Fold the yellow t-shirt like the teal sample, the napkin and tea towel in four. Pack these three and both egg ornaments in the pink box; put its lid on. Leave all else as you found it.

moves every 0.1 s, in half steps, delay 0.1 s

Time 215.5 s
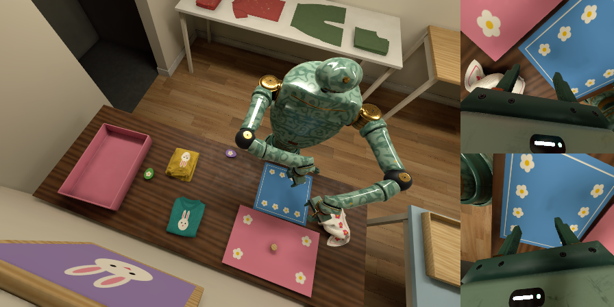C565 R593754333502600500523500403061e523690358 L612757288498600500463499593061e680688312

R554514514499468502493 L499516483499468498493
R551514511500468500500 L498514485499468498500
R548514513500468500494 L498514485501470498494
R546514512498470501500 L500516487500470500500
R546516514498470501496 L499516489500472500496
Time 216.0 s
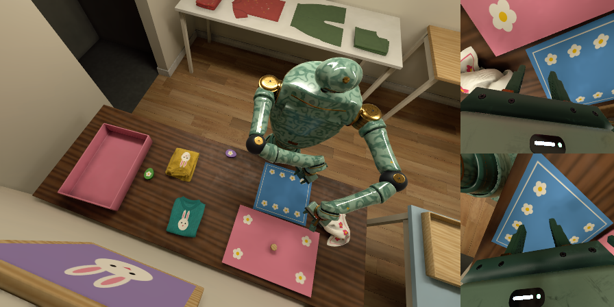C565 R607758336500600500551500414048e536694354 L611762283500600500438500578048e676689311

R544518513500468500500 L499516491500474500500
R542518513500468500496 L497516491498474499496
R540520512500468500500 L499518491498474499500
R540522512500468500496 L499518491500476500496
R538524514501470498500 L498518493500476500500
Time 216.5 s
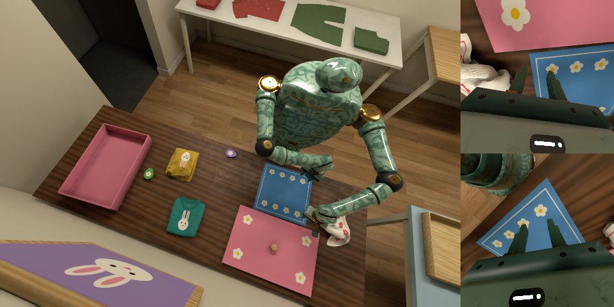C565 R618764339499600500574501433036e547699353 L611767281500600500420500560036e674691311

R536526513499470498496 L498518493500476500496
R536526513498468499500e531536507 L497518495500476500500
R534528512500468500496 L499518496500476500496
R532528512500468500500 L499518496498476499500
R528528513498470499500 L499518498498476499500
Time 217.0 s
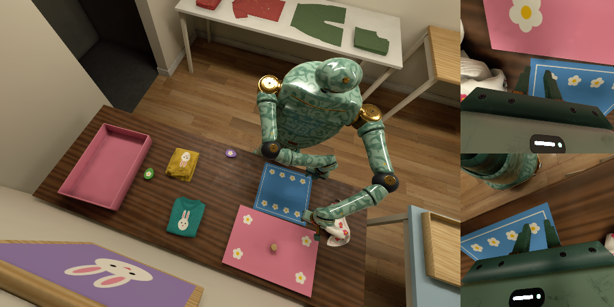C565 R628771342500600501590500457028e556708354 L610772279500600500409500541028e671694311

R516516509498482499500 L500510500500486500500
hold
R500500500
hold
L499502502
R502510501 L497510503
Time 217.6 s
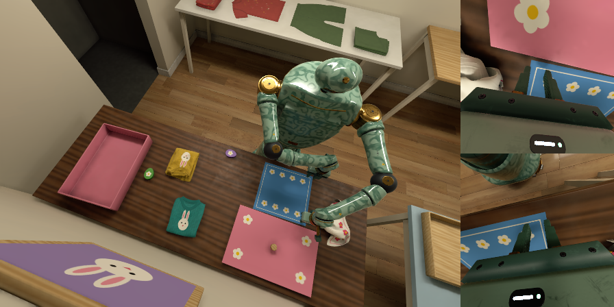C565 R631774343500600500595500468028e560711356 L610774278500600500406500533028e670695311

R502520501 L496518505
R502520501 L496520505
R500516500 L499516502
R499512502 L499512502
R499510502 L499510502
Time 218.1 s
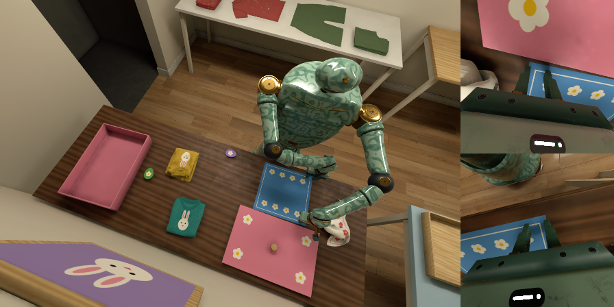C565 R631779343500600500595500468028e560714357 L610778279500600500406500533028e669697311

hold
R500502500
L500502500500498500500
hold
hold
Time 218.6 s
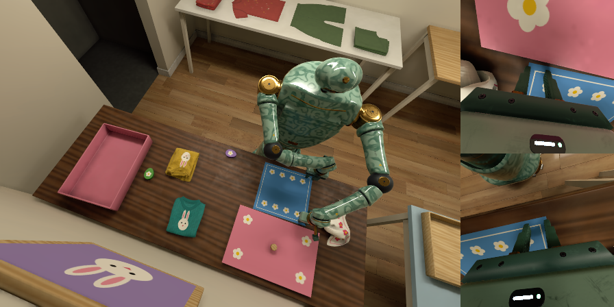C565 R631779343500600500595500468028e560715357 L610779279500600500405500532028e669698311

R498500501500500500495 L499502502500500500495
R498500501500500500490 L497502503500500500490
R496500501 L495502503500500500490
R495500503500500500497 L495502503500500500497
R495500503 L495502503
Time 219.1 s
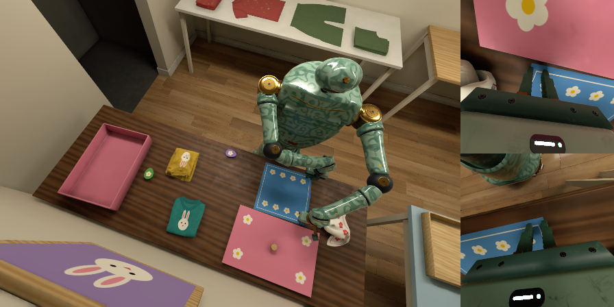C565 R630779343500600500595500468015e560715357 L609779279500600500405500532015e669698311

R495500503500500500496 L495502503500500500497
L495502503
R495500503500500500497 L495502503500500500497
L495502503
R495500503500500500497 L497502503500500500497
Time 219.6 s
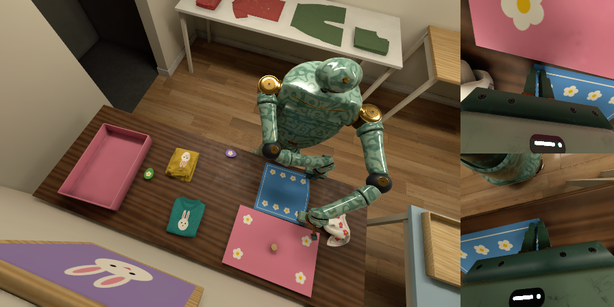C565 R629779344500600500595500468006e558715357 L608779280500600500405500532007e668698311

L497502503
R496500501 L497502503
R495500503 L495502503
R495500503 L495502503
hold
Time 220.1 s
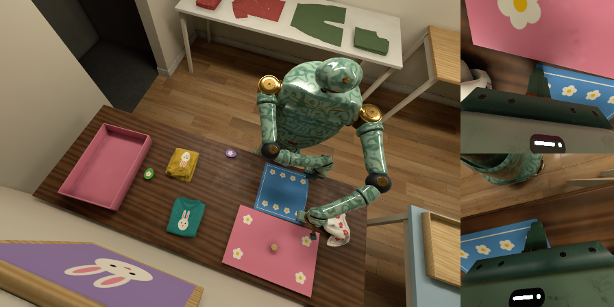C565 R628779344500600500595500468000e557715357 L607779280500600500405500532000e667698311

Le496494499
hold
hold
hold
L499502502
R500500500500500500509 L499502502500500500509
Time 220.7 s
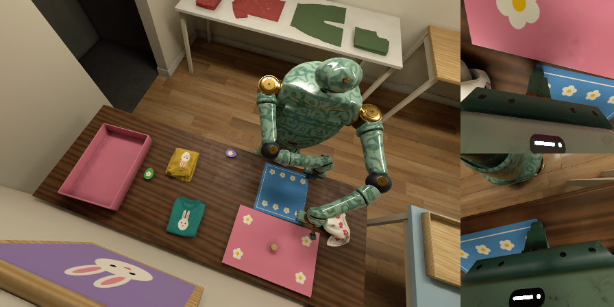C565 R628779344500600500595500468000e557715357 L607779280500600500405500532000e666697311

R502500499 L502502501
R507500498500500500509 L506502500500500500507
R509500499 L509502499
R509500499500500500508 L509502497500500500508
R509500499 L511502497
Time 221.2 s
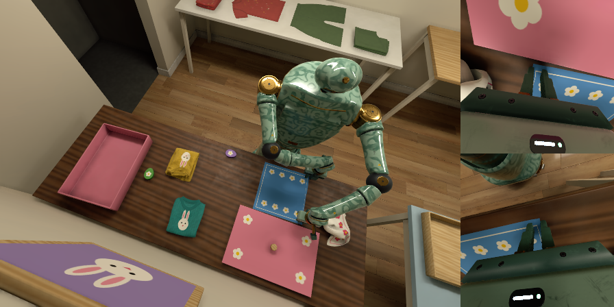C565 R629779344500600500595500468023e558715357 L608779280500600500405500532022e667697311

R509500499500500500507 L511502499500500500507
R509500499 L511502499
R507498498 L509500499
R502490499 L504492499
R500482500500500500511 L500484500501500498511
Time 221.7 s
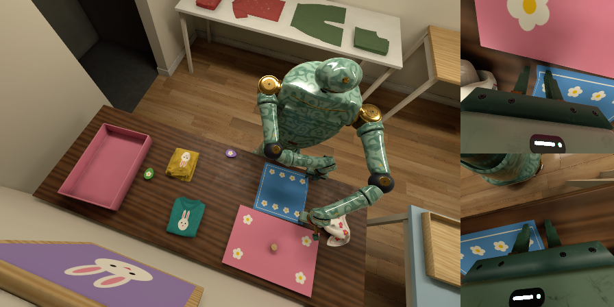C565 R631779343500600500595500468030e560715357 L610779279500600500405500532029e669697311

R496484501 L495484503
R491490501500500500511 L492490506500500500511
R489494501 L492494506
R489496501 L492494506
L494496505
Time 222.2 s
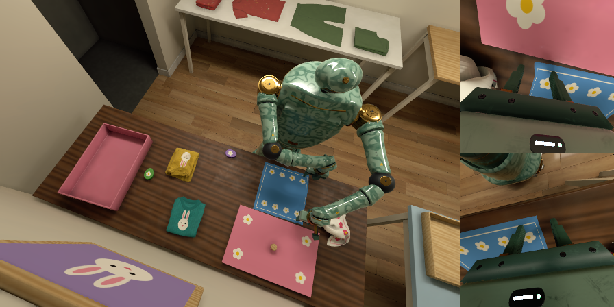C565 R629776343500600500595500468052e559713356 L608776280500600500405500532052e669696311

hold
hold
hold
R511504505500500500485 L507504490500500500485
R522508511500500500480 L514508481500500500480
R519510508 L513510485
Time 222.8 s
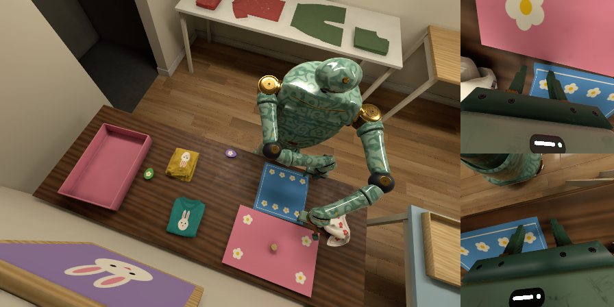C565 R630777344500600500595500468037e559713356 L609777279500600500405500532032e668696311

R508510502 L506510495
R501510502 L500510500
R499510502 L500510500
R500508500
L501504502
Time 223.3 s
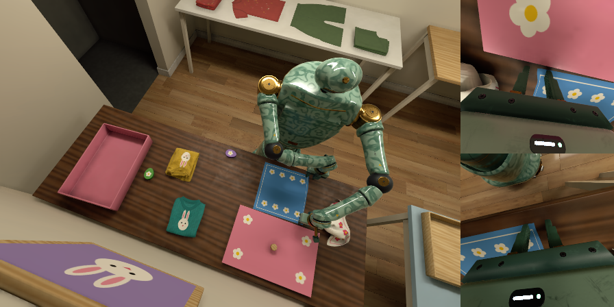C565 R632779345500600500595500468032e561715357 L610779278500600500405500532032e668698311

R500502500
hold
R500502500500500500496 L502504501500500500496
R498502501 L499504502
R498502501498500499494 L499504502501500498496
R496502501 L497504503
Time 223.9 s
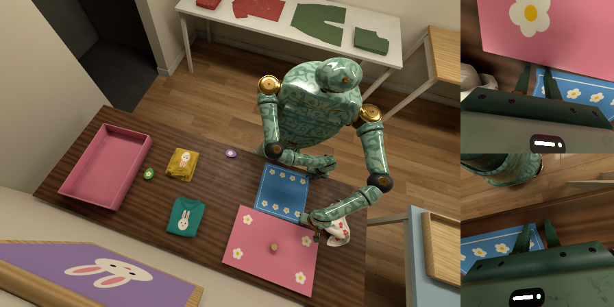C565 R632779345499600500595501468028e561715357 L610779278499600500405499532027e669698311

R496502501501500498496 L497504503501500498496
R495502503 L497504503
R495502503500500500496 L497504503500500500496
R495502503 L495504503
R496502501500500500496 L497504503500500500496
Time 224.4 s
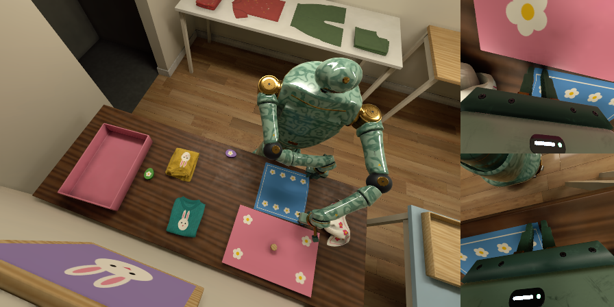C565 R631779345500600500595500468016e560715357 L609779278500600500405500532015e668698311

R493502502 L495504503
R493502502500500500497 L497504503501500498497
L497504503
R496502501500500500497 L497504503500500500497
R495502503 L494504505
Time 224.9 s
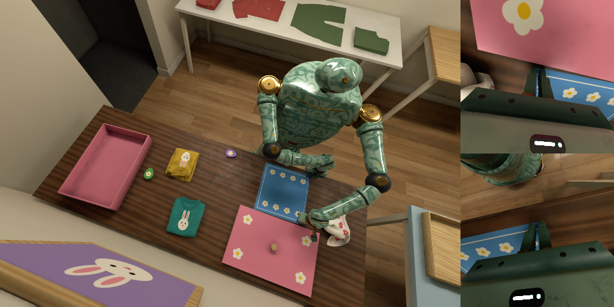C565 R630779346500600500595500468008e559715357 L608779278500600500405500532006e667698311

R495502503
R495502503 L495504503
R493502502 L495504503
R496502501
hold
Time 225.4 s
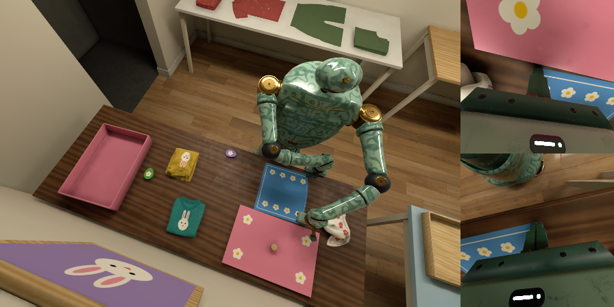C565 R629779346500600499595500468001e558715357 L607779279500600500405500532000e666698311

hold
L499494504500500500510
L496488505500500500529
L495488503
L494494505500500500519
L493496504
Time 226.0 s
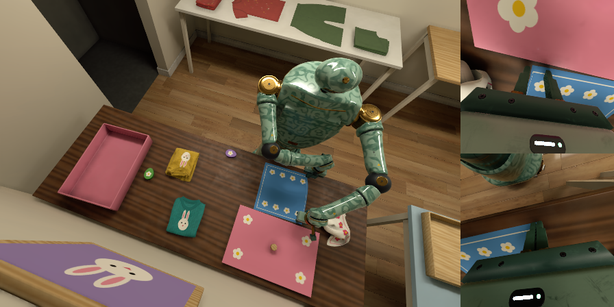C565 R628779346500600500595500468001e558715357 L606778279500600500405500532029e666697311

L493498504
L495502503
L499508502
L500510500
L500510500
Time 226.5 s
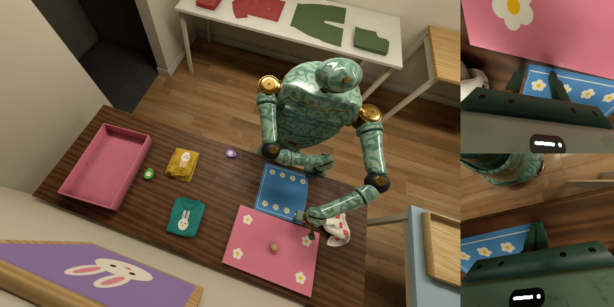C565 R628779346500600500595500468001e558715357 L605778280500600500405500532048e665697311

L499506502
hold
hold
L499502502500500500495
L498502501500500500490
L495502503
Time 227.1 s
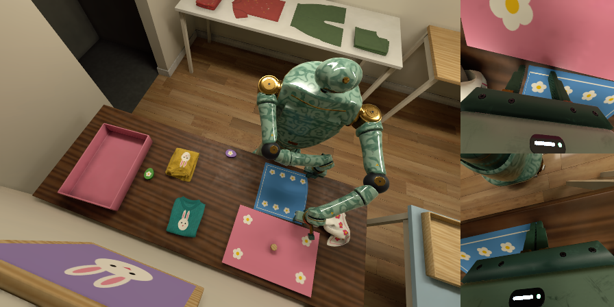C565 R628779346500600500595500468001e558715357 L604779280500600500405500532048e665698311

L495502503501500498494
L495502503
L495502503500500500496
L495502503
L495502503500500500495
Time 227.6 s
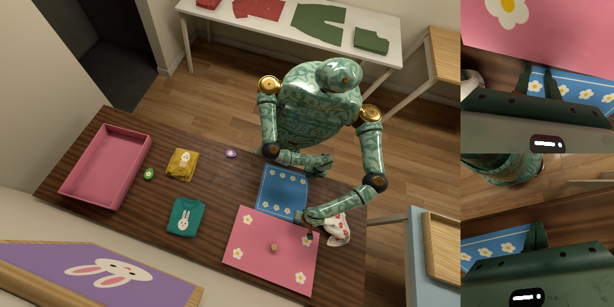C565 R628779346500600500595500468001e558715357 L603779280500600500405500532027e663698312

L495502503
L495502503500500500496
L495502503
L495502503500500500495
L495502503
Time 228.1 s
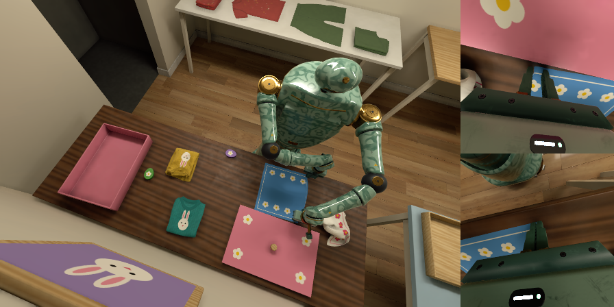C565 R628779346500600500595500468001e558715357 L602779281500600500405500532018e663698312

L495502503500500500496
L495502503
L495502503500500500497
L495502503
L495502503
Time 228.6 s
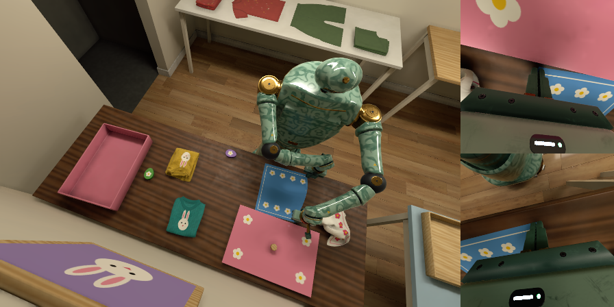C565 R628779346500600500595500468001e558715357 L601779281500600500405500532002e662699312

L495502503
L495502503
hold
L498502501
hold
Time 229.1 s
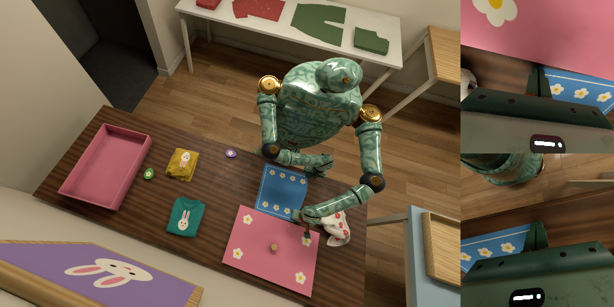C565 R628779346500600500595500468001e558715357 L600779282500600500405500532002e661699312

L499502502
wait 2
R500498500 L499498502
R498492499 L499492502
R499486502 L500486500
R499482502 L500482500
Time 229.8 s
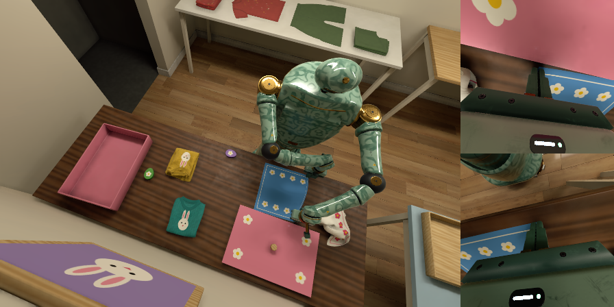C565 R628779346500600500595500468000e557714357 L600778282500600500405500532002e661698312

R500480500 L500482500
R500478500 L500480500
R498476501 L498476501
R497472503 L497472503
R495470503 L497470503
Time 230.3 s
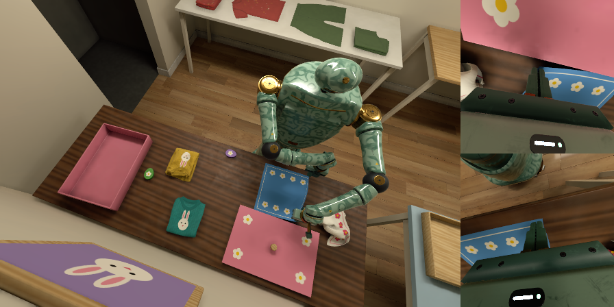C565 R628773346500600499595500468000e557710355 L599773282499600500405500532002e662695311

R495468503 L495468503
R493464504 L493464504
R493464504 L493464504e494474498
R495478503 L496476501501500498500
L498492501
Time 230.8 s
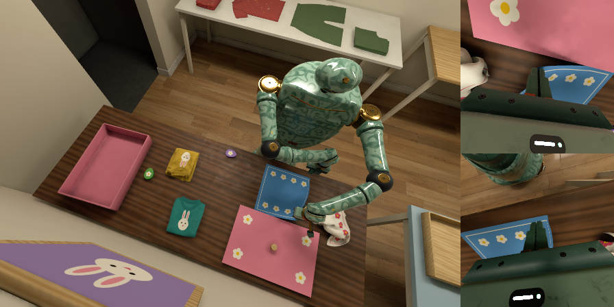C565 R626764347500600499595500468000e555704353 L598764282500600500405500532002e662690311

hold
hold
hold
R504516493500500500514
R507532483500500500529
R508538481
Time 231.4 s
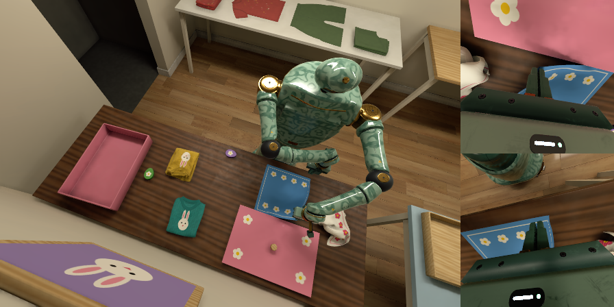C565 R626765346500600500595500468014e555705354 L598764282500600500405500532002e661689311

R506534481500500500514
R505530485
R504528489500500500505
R502524492
R501520496
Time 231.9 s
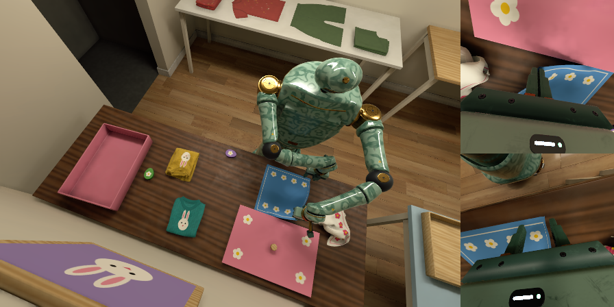C565 R628774342500600500595501468048e558711355 L598764282500600500405500532002e661689311

R501516498
R500514500
R500512500
R500510500
hold
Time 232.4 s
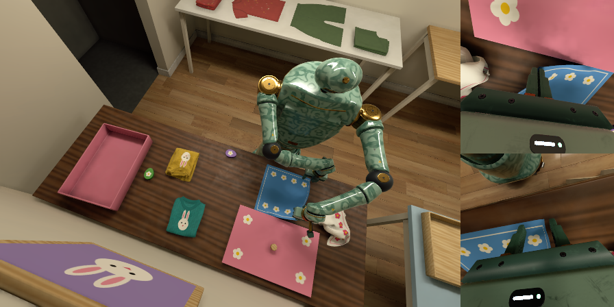C565 R628779341500600500595500468048e558714356 L598764282500600500405500532002e661689311

hold
hold
R499502502500500500495
R498502501500500500490
R495500503
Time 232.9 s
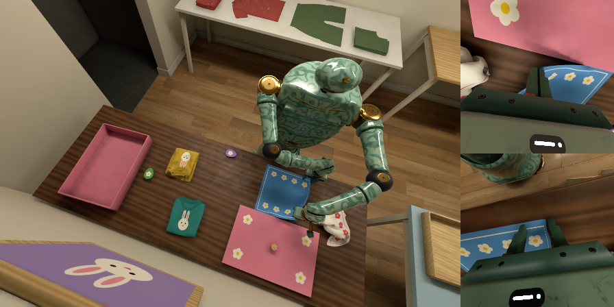C565 R628779341499600500595501468038e559714357 L598764282500600500405500532002e661689311

R495500503499500498494
R495502503
R495502503500500500496
R495502503
R495502503500500500495
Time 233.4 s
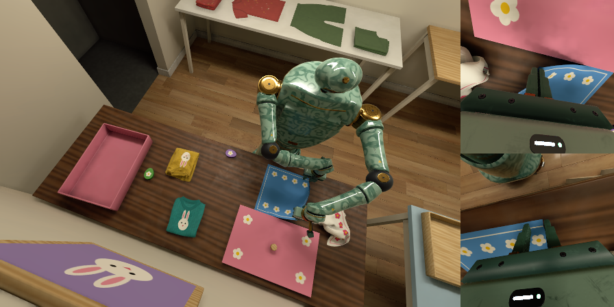C565 R627779341500600500595500468028e557714357 L598764282500600500405500532002e661689311

R493502502
R493502502500500500495
R493502502
R495502503500500500496
R495502503
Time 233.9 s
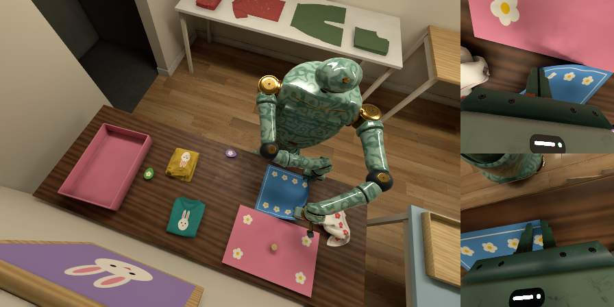C565 R625779341500600500595500468014e556714356 L598764282500600500405500532002e661689311

R495502503500500500496
R493502504
R493502504500500500497
R493502502
R493502502
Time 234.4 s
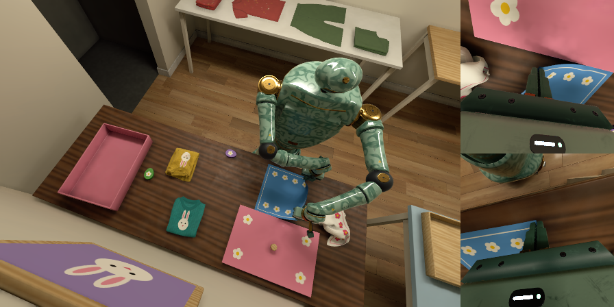C565 R624779342500600500595500468002e554714356 L598764282500600500405500532002e661689311

hold
R495502503
hold
hold
R498502501
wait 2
R498496501
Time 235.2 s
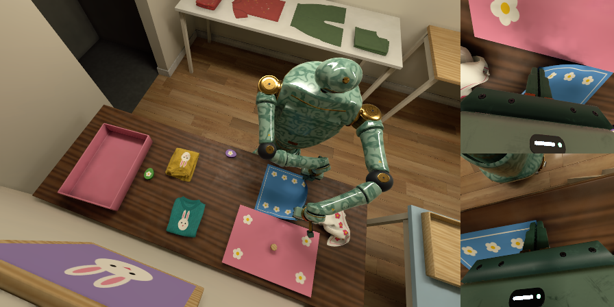C565 R623779342500600500595500468002e553714356 L598764282500600500405500532002e661689311

R498488501
R499482502 L499498502
R501482502
R501482502 L499498504
R501478502
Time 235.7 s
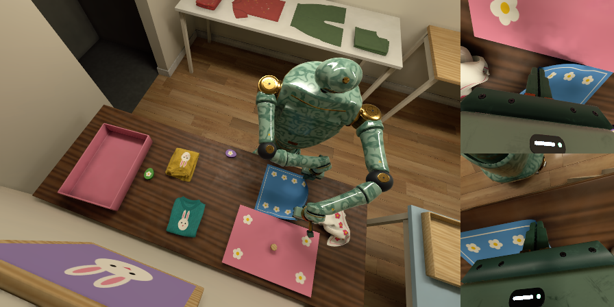C565 R623776343500600500595500468002e552712356 L598764283500600500405500532002e661689311

R499476504e497492497 L499498502
R496478505 L498496501
R494478506 L497494503
R493474508 L495494503
R493474510 L495492503
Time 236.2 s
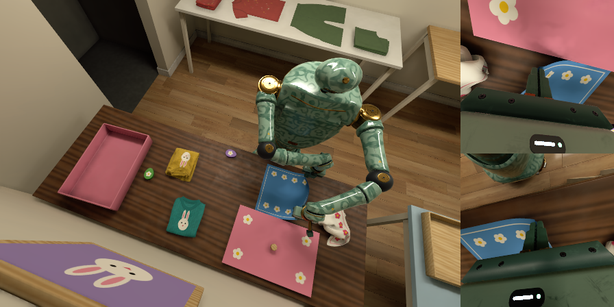C565 R622770344500600500595500468002e551709355 L597763283500600500405500532002e661689311

R490472512 L494490505
R488472513 L494490505
R487470515 L493490504
R487470515 L493488504
R487470515 L493488504
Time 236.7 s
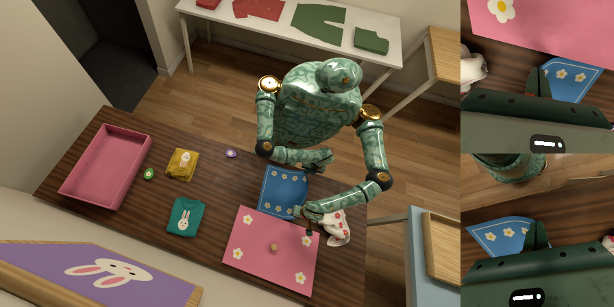C565 R619763347500600500595500468002e548703354 L595761284500600500405500532002e660687311

R491480510 L495492503
hold
hold
hold
hold
